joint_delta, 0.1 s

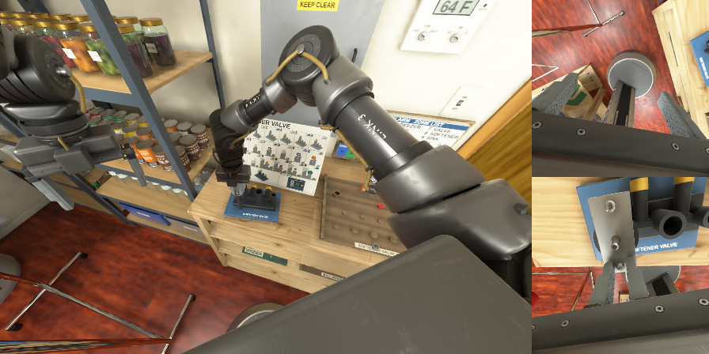R joints 108 -1 -134 88 -46 19 -156, 547 -65 978, 0 0 -100, -41 -91 0, 17. L joints 150 13 -139 116 -47 46 -166, 436 196 1232, -10 10 -99, 25 -96 -13, 110. Torso joints 818. Head -20 48. Camera 124 -27 1512, 63 -23 -74, -34 -94 0

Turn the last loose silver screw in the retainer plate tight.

R500501500502500499501483 L500500500501500500500500
